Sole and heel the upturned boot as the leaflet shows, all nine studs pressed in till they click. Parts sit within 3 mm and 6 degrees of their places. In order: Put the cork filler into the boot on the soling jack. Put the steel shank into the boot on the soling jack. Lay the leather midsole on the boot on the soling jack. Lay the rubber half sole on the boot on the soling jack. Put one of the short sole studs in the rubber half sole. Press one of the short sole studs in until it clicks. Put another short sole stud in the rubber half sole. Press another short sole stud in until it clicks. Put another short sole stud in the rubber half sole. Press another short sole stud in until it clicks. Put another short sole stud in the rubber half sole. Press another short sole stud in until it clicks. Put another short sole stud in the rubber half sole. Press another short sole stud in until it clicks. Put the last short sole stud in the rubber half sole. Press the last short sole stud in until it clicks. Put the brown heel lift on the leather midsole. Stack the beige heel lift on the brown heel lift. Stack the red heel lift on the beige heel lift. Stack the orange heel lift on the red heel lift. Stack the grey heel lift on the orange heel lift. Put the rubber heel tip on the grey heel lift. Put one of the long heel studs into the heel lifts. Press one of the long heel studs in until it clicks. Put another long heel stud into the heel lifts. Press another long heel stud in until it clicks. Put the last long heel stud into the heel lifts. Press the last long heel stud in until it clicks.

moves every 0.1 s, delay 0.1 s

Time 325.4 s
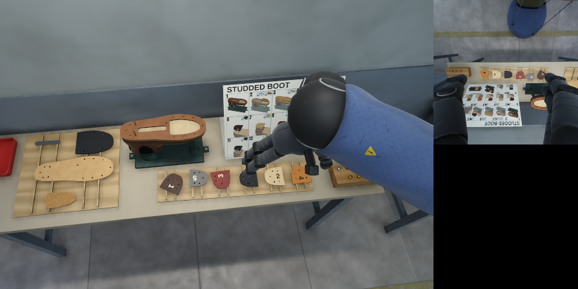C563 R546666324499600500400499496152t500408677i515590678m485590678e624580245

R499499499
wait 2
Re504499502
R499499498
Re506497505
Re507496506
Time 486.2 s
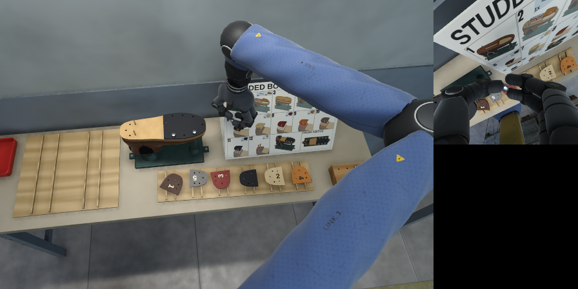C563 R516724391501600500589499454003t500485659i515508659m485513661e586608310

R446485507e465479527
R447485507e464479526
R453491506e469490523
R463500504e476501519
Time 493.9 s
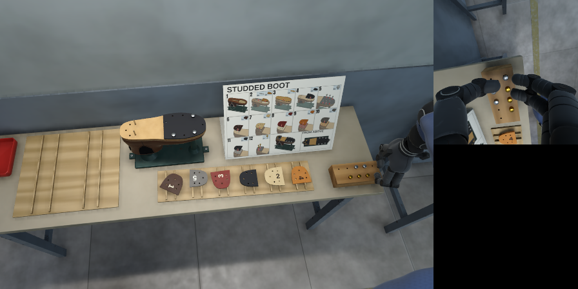C563 R652760361499600500488499401019t500479659i515520660m485520660e617632263

R500506498
hold
hold
hold
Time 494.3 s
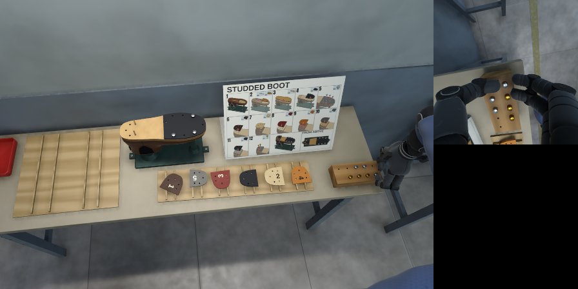C563 R653763360500600500487500401019t500479659i515520660m485520660e617633264

hold
R498498499
R497497500
hold
hold
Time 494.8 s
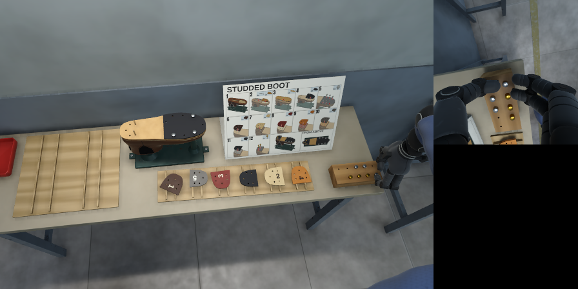C563 R652763361500600500487500401019t500479659i515520660m485520660e617633264

hold
R499502498
R500507498e496508509
R500509499e496510510
R500508498501501501500e498508509
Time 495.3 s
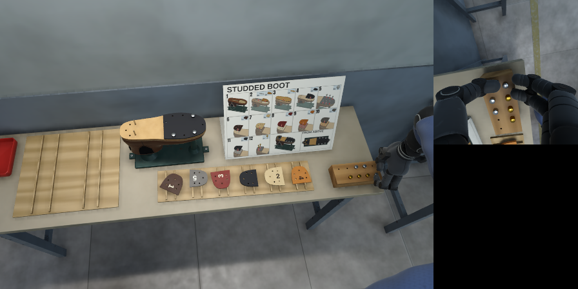C563 R652765360500600500487500401019t500479659i515520660m485520660e617634265

R499504499e497505507
R499500498500500500500e496504508
hold
hold
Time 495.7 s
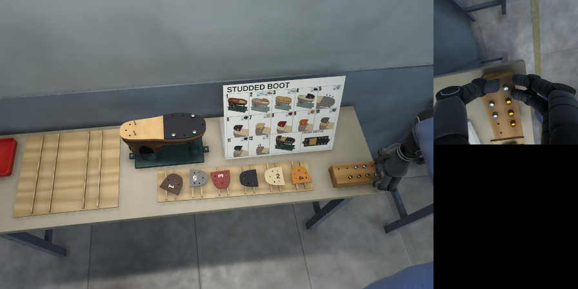C563 R652767361500600500487500401019t500479658i515520660m485520660e617636265

Rt500504500i500496500m500496500
Ri500495500m500495500
Rt500504500
Rt500503500i500495500m500495500
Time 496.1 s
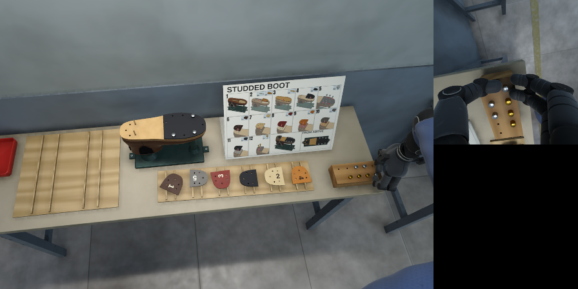C563 R652767361500600500487500401012t500482658i515516660m485517660e616636265

Rt500503500i500495500m500495500
Rt500503500
Rt500504500i500495500m500495500
Rt500499500i500495500m500501500
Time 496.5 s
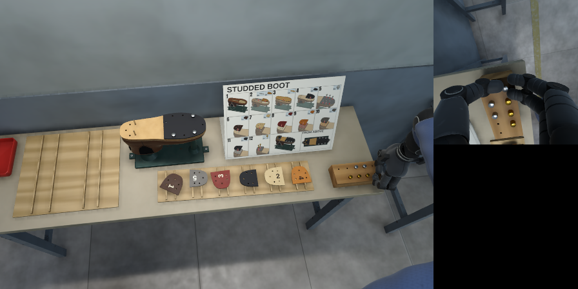C563 R652767361500600500487500401005t500484659i515511660m485513660e617636265

Rt500500499i500501500m500499500
Rt500502498i500500499m500498498
Rm500497499
R499496499t500503499i500499499
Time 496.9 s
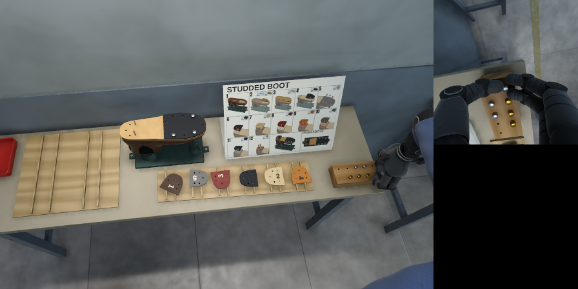C563 R652767361500600500487500401005t500484658i515510659m485513660e616636265

R499493499
R499489499
R498486498i500499500m500496498
R498487498
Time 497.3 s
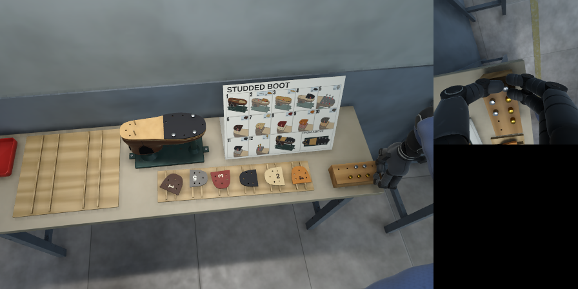C563 R652765361500600500487500401004t500485658i515509659m485513660e617635265

R499490498
R499493499
hold
hold
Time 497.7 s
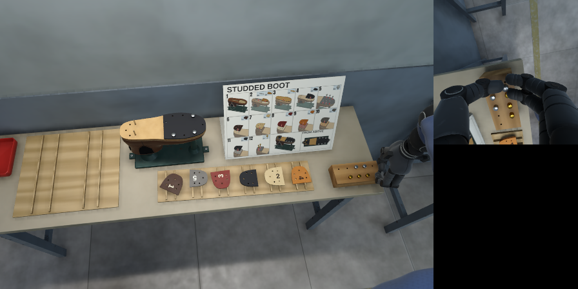C563 R652762360500600500487500401003t500485658i515508659m485513660e617635263

hold
R499498499
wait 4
R495496499
R488494500
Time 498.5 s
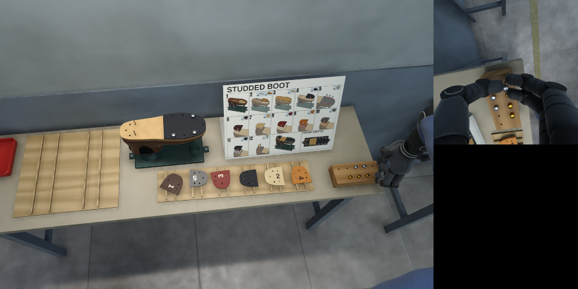C563 R652762361500600500487500401003t500485658i515508659m485513660e617635263

R476491501
R465489502
R455487502
R450486503
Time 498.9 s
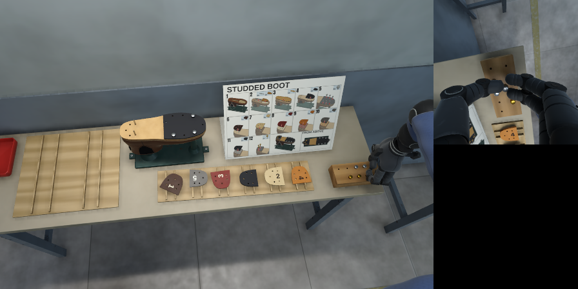C563 R641758361500600500487500401003t500485658i515508659m485513660e618634260

R447485505
R447485505500500501500
R446484504
R446484504
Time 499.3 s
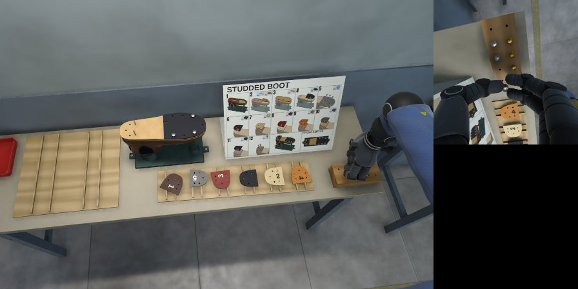C563 R619753363500600501487501401003t500485658i515508659m485513660e619633258

R445484505
R446484504
R446484505
R447484504
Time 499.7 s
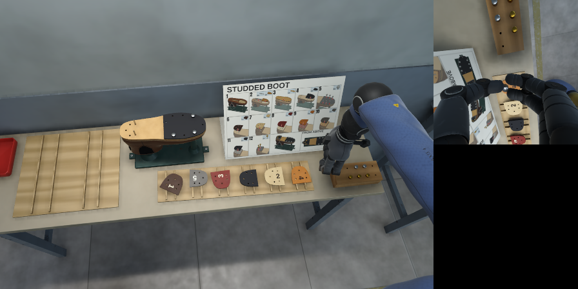C563 R594746365500600501487501401003t500485658i515508659m485513660e618632262

R446484504
R446485504
R446485504
R446484505
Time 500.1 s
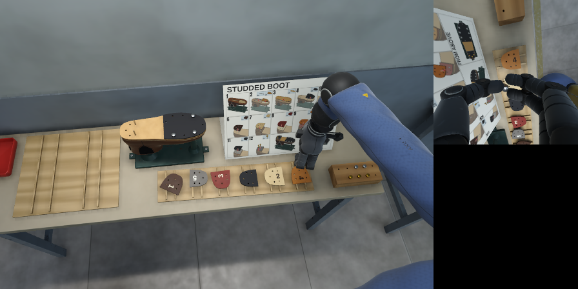C563 R574741367500600501487501401003t500485658i515508659m485513660e616632268

R447484504
R446485504e486476528
R445484504e484467530
R441481505500500501500e480468534
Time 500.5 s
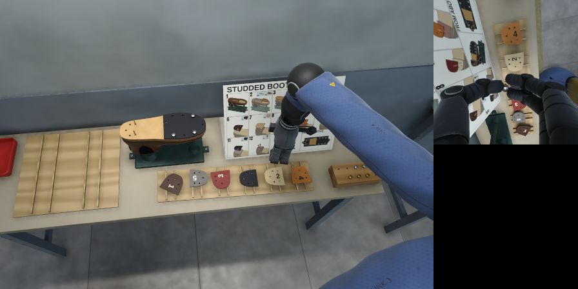C563 R554736369500600500487501401003t500485658i515508659m485513660e611629278

R435479505e476470538
R442483504e477476534
R447485504e477481531
R447484504
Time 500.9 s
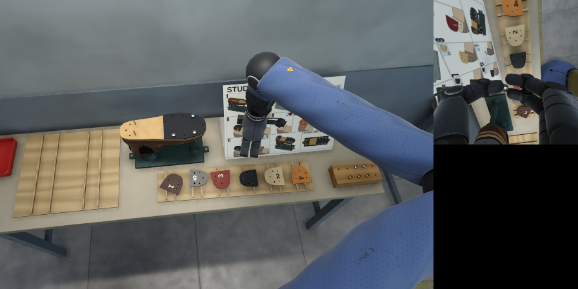C563 R529729371500600501487501401003t500485658i515508659m485513660e602616292

R447484504e474483531
R446484504e469475532
R446484504e468477531
R445484504
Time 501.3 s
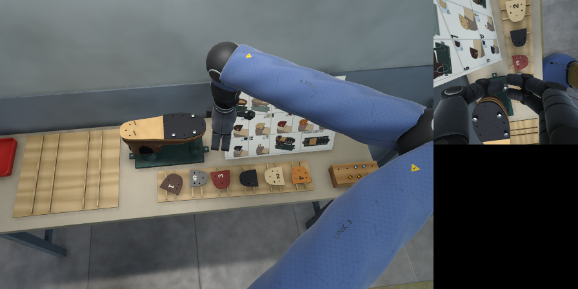C563 R507723373500600500487501401003t500485658i515508659m485513660e590607306

R447484504
R450486504
R460495502e476497521
R473505501e483501515
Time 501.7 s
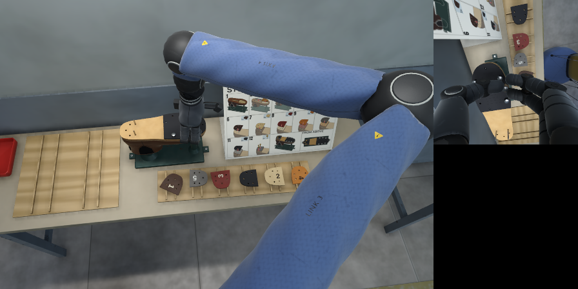C563 R485717375500600500487500401003t500485658i515508659m485513660e576601319

R487510500e492505508
R496510499
R500506499
hold
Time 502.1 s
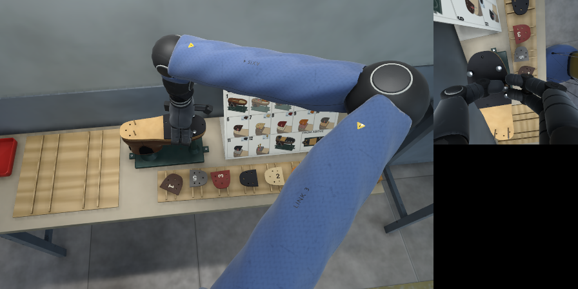C563 R481722375500600500487500401003t500485658i515508659m485513660e570602323

hold
hold
R499501499
R500504500
R500506500
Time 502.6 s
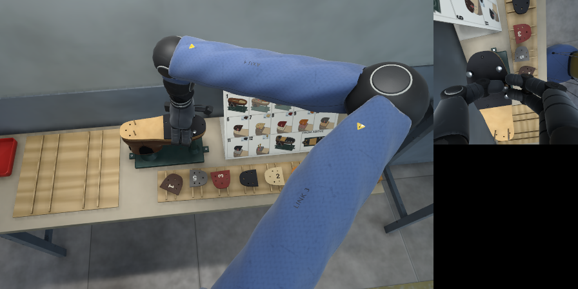C563 R481722375500600500487500401003t500485658i515508659m485513660e570603323

R499507499
R499507498
R499506499
Rt500502499m500495497
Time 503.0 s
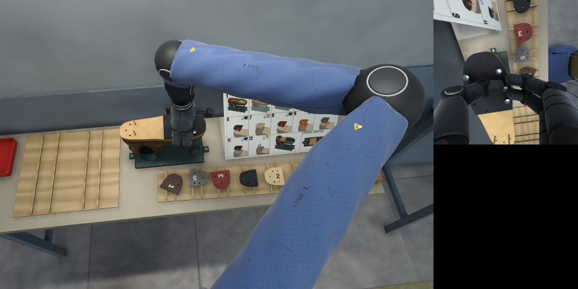C563 R481726375500600500487500401003t500485658i515508659m485513660e570605324

hold
R499499498
hold
hold
